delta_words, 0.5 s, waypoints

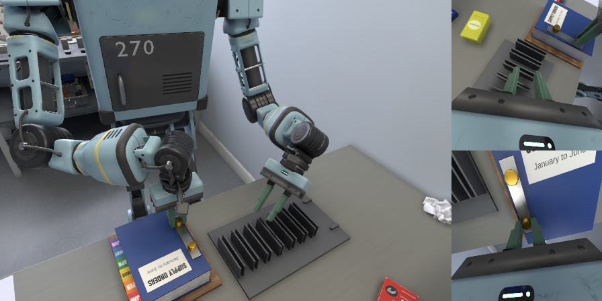R -81 567 455, -1 100 0, -88 -1 -48, 18. L 131 537 465, -48 71 -52, -73 0 68, 30. Base. Camera 1385, 4 61 80, 100 -7 0

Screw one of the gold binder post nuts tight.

R right 4 up 1 away 1 cw 69 close 18 L right 0 B500500500
